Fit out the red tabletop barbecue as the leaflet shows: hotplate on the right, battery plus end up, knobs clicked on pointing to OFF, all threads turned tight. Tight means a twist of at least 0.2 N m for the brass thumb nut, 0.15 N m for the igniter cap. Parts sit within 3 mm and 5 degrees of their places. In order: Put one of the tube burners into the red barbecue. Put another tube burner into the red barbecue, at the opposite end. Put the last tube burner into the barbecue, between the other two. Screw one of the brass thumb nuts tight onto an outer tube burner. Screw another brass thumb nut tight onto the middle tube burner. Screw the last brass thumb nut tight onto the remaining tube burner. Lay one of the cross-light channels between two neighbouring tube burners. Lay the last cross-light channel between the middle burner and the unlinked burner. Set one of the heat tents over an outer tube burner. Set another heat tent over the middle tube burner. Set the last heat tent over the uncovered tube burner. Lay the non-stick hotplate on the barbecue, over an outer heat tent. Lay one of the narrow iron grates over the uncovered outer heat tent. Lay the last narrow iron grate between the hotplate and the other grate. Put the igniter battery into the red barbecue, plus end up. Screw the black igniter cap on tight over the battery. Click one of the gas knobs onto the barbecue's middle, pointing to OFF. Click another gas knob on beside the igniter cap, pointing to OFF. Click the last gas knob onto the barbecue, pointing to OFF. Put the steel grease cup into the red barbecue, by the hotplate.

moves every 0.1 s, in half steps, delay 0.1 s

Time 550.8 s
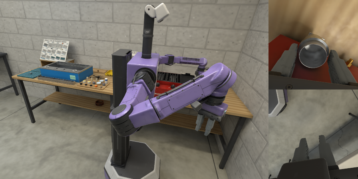C526 R571594355500600500569500427024e497579349 L671643597500600500500500400060e588584594

L497418499
L488392496
L474380493e483470518
L454382487
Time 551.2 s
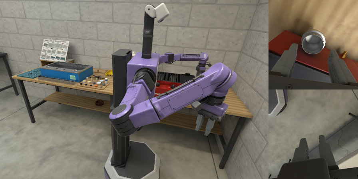C526 R571594355500600500569500427024e497579349 L670629596500600500500500400060e587580596

L436390481
L418402476
L405416473
L404430471
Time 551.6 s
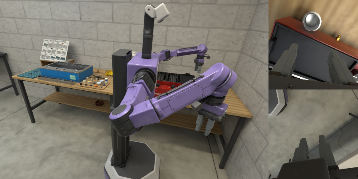C526 R571594355500600500569500427024e497579349 L659611593501600501500501400060e579575601

L412442473
L432464479
L459490488
L481506493
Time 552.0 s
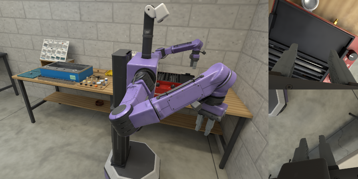C526 R571594354500600500569500427024e497579349 L645601589501600501500501400060e568573607

L494510499
hold
L498502501500500500500
hold
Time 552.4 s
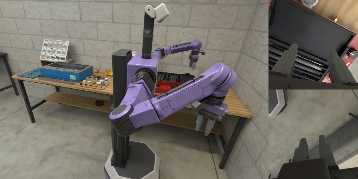C526 R571594355500600500569500427024e497579349 L644602588500600500500500400060e566573608

hold
hold
hold
hold
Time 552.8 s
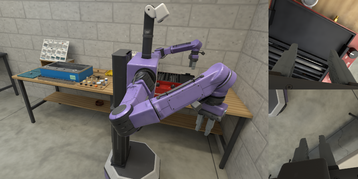C526 R571594355500600500569500427024e497579349 L644602588500600500500500400060e566573608

hold
hold
hold
hold
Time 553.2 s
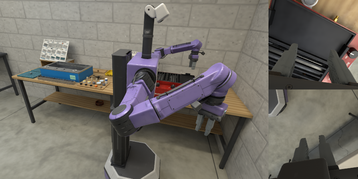C526 R571594355500600500569500427024e497579349 L644602588500600500500500400060e566573608

done
